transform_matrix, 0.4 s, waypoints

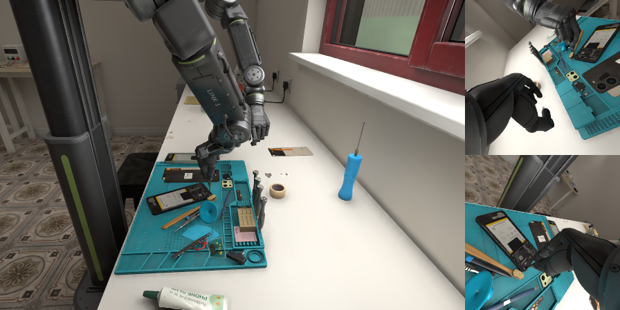R 301 -222 826, 3 7 -100, -59 81 3, 1, tips 12 30 105, 19 40 105, 5 47 106, -8 35 52, -18 33 47. L 434 -70 845, -6 0 -100, -13 99 1, 14, tips 14 -21 91, 14 -59 92, 5 -37 63, -8 -33 55, -18 -33 50. Base. Camera 324 -808 1180, 6 89 -45, 100 -6 2
right matrix: -0.808 -0.588 0.032 0.301 -0.585 0.808 0.066 -0.222 -0.064 0.034 -0.997 0.826; gripper: 0.001; thumb: 0.012 0.030 0.105; index: 0.019 0.040 0.105; middle: 0.005 0.047 0.106; ring: -0.008 0.035 0.052; little: -0.018 0.033 0.047
left matrix: -0.990 -0.127 -0.057 0.434 -0.127 0.992 -0.001 -0.070 0.057 0.006 -0.998 0.845; gripper: 0.014; thumb: 0.014 -0.021 0.091; index: 0.014 -0.059 0.092; middle: 0.005 -0.037 0.063; ring: -0.008 -0.033 0.055; little: -0.018 -0.033 0.050
base: 0.000 0.000 0.000

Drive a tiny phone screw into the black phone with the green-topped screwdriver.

right matrix: -0.981 -0.182 0.065 0.300 -0.179 0.983 0.044 -0.219 -0.072 0.031 -0.997 0.825; gripper: 0.000; thumb: 0.012 0.034 0.104; index: 0.019 0.039 0.105; middle: 0.006 0.044 0.105
left matrix: -0.990 -0.127 -0.058 0.434 -0.127 0.992 -0.002 -0.070 0.058 0.006 -0.998 0.845; thumb: 0.014 -0.020 0.091; index: 0.014 -0.058 0.092; little: -0.018 -0.032 0.050
